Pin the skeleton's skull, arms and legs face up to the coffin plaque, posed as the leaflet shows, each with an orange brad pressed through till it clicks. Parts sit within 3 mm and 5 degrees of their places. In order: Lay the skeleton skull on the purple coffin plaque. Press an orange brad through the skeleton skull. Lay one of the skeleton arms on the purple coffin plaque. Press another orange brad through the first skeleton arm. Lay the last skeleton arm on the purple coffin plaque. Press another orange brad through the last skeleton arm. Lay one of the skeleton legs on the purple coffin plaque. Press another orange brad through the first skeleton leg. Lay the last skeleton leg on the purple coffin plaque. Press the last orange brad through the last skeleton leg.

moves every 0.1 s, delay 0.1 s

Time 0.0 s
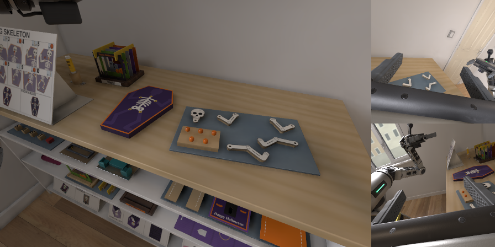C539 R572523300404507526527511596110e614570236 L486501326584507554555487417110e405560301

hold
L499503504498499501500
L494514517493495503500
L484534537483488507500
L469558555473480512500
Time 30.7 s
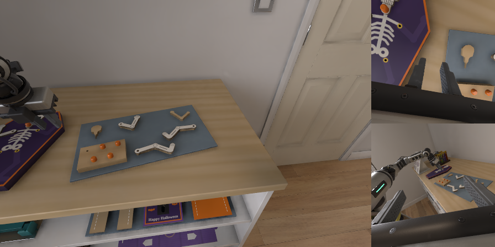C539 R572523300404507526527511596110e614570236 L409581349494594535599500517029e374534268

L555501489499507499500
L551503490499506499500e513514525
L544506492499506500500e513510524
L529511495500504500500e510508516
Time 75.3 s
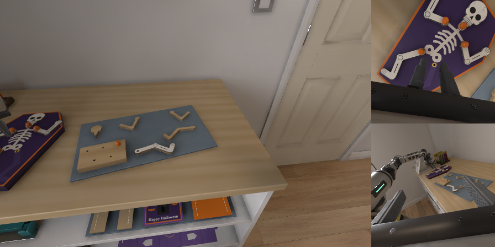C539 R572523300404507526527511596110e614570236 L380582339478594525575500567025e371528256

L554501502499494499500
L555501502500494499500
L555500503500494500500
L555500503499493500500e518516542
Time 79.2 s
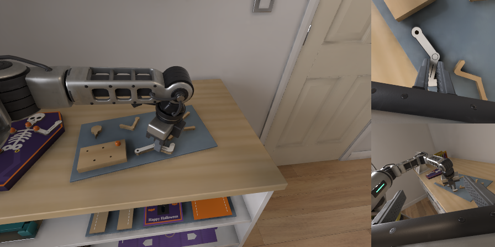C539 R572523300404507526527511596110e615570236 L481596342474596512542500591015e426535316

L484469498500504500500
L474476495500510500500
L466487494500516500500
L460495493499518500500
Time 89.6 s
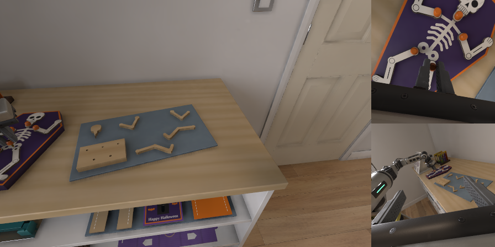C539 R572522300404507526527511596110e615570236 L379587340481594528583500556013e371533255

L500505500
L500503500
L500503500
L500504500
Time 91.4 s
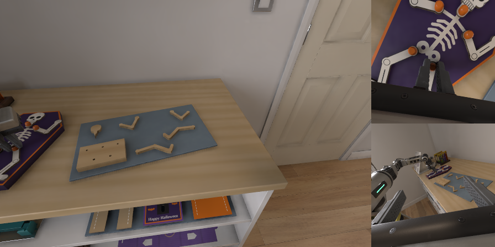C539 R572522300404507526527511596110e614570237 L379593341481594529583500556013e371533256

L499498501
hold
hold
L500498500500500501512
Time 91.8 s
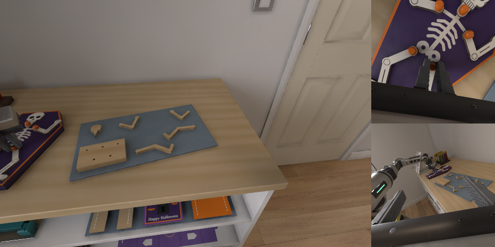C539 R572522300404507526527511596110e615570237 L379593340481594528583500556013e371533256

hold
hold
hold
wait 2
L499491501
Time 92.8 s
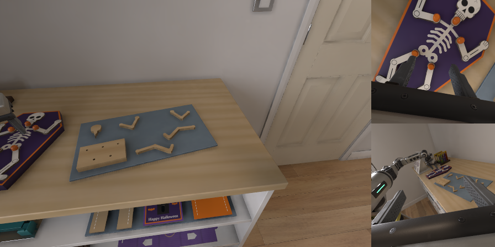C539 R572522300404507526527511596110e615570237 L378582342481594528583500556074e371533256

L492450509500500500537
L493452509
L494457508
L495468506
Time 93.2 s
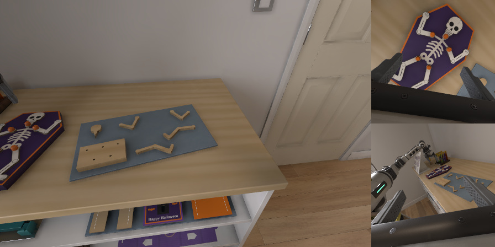C539 R572522300404507526527511596110e615570237 L375561346481594528583500556110e372532262

L496479504
L498491503
hold
hold
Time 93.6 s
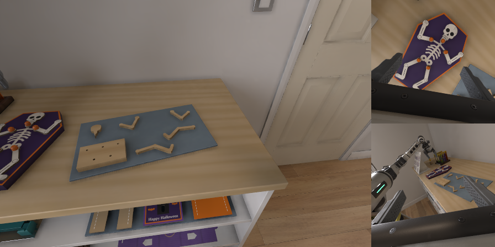C539 R572522300404507526527511596110e615570236 L374553347481594528583500556110e374531267

hold
hold
hold
hold
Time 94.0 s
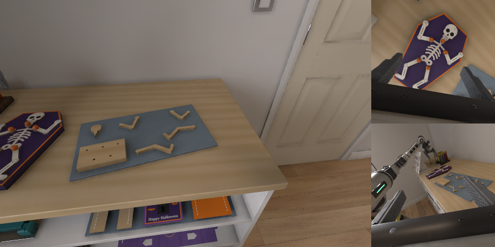C539 R572522300404507526527511596110e615570236 L374553347481594528583500556110e374531267

hold
hold
hold
hold
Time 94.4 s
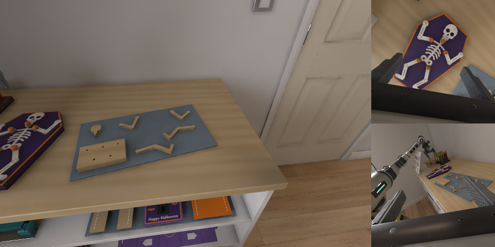C539 R572522300404507526527511596110e615570237 L374553347481594528583500556110e374531267

done
